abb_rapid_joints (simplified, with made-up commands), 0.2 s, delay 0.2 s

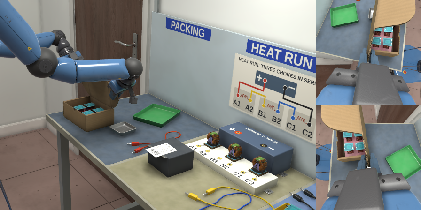R joints 3 28 59 45 -88 -109, 608 -86 148, 4 71 -70, 97 15 21, 15. L joints 12 13 82 45 -87 -96, 566 159 148, 27 -66 -70, -96 -18 -20, 12. Torso joints 794. Base. Camera -52 -1445 719, 50 78 -37, 85 -52 5
T_ROB_R: MoveAbsJ [3.2,28.1,59.4,45.3,-88.2,-108.8], v10, fine, tool0;
T_ROB_R: g_MoveTo 15.4;
T_ROB_L: MoveAbsJ [12.0,12.8,82.4,44.6,-86.6,-95.7], v10, fine, tool0;
T_ROB_L: g_MoveTo 11.9;
Set_torso [794.5];
Set_base [0.0,0.0,0.0];

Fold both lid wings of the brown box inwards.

T_ROB_R: MoveAbsJ [3.8,19.7,71.0,47.4,-81.9,-97.5], v300, fine, tool0;
T_ROB_R: g_MoveTo 8.4;
T_ROB_L: MoveAbsJ [11.6,5.8,90.0,44.6,-77.6,-85.9], v200, fine, tool0;
T_ROB_L: g_MoveTo 5.2;
Set_base [-0.1,0.1,0.0];
